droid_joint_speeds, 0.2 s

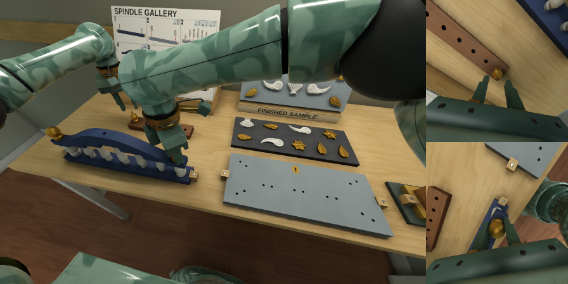R joints 128 -20 -110 77 145 -84 160, 403 164 119, 1 -1 -100, -74 -67 0, 30. L joints 98 55 -80 72 124 -116 -97, 587 427 98, 0 0 -100, -45 89 0, 34. Torso joints 223. Base. Head 13 50. Camera 193 17 452, 63 14 -76, 22 -98 0

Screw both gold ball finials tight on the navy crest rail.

[0.01, 0.00, 0.00, 0.01, 0.01, 0.00, 0.04, 0.77, 0.00, 0.00, 0.00, 0.01, 0.00, 0.00, 0.00, 0.69, 0.000, 0.000, 0.000, 0.00, 0.00, 0.00]
